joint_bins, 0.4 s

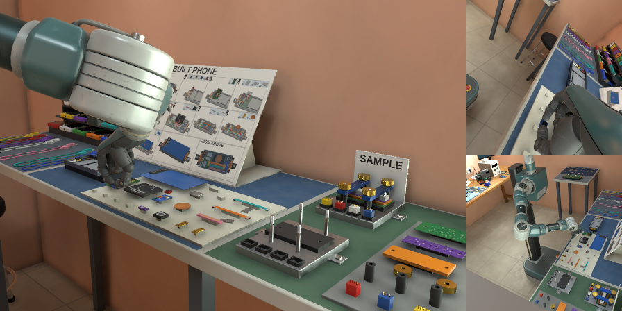R joints 61 56 -80 107 98 -54 -49, 440 -101 35, 0 0 -100, 0 100 0, 2, tips 18 33 107, 18 57 108, 7 44 66, -9 40 59, -21 40 54. Torso joints 685. Base. Camera -48 -876 332, 72 65 -25, 68 -74 1

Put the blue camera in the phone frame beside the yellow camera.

130 121 130 126 130 127 132 0 128 128 128 128 128 128 128 129 127 127 129 127 128 129 127 128 128 128 128
